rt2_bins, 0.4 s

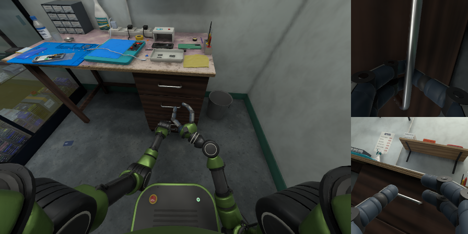R 500 -17 570, 82 33 48, 12 -91 41, 30, tips 0 -24 146, 12 23 147, -12 23 147. L 692 66 144, 82 -7 -57, -57 5 -82, 0, tips 0 4 143, 12 -3 144, -12 -2 145. Base. Head 1 52. Camera 109 1 995, 62 1 -79, 1 -100 0

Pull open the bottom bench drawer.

0 128 128 128 128 128 128 194 128 128 128 128 128 128 128 128 128 82 131 128 128 128 128 254 128 128 128 128 128 128 128 128 128 128 128 128 128 128
